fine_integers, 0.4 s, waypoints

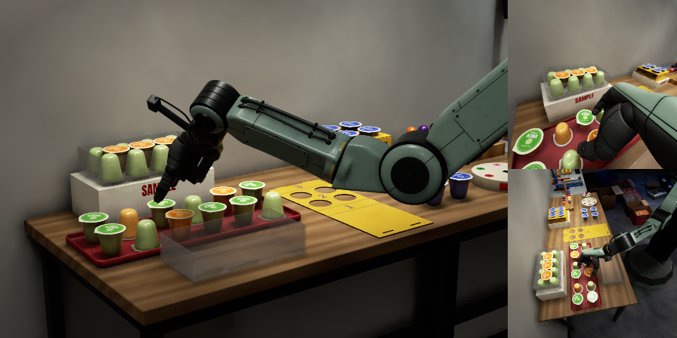R 854 -25 110, 49 10 -87, 25 -97 3, 42, tips 20 14 149, 19 98 150, 8 52 90, -13 49 80. Camera 9 1258 588, 44 -85 -28, -89 -46 -1
85386,-2535,11029,-29700,-3941,-8033,4188,1979,1417,14873,1916,9814,15009,776,5216,8991,-1312,4866,7980

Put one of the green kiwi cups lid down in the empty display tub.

88439,-7068,9489,-29718,-1984,-8775,4240,1981,1382,14873,1904,9843,15008,777,5214,9003,-1307,4867,7993
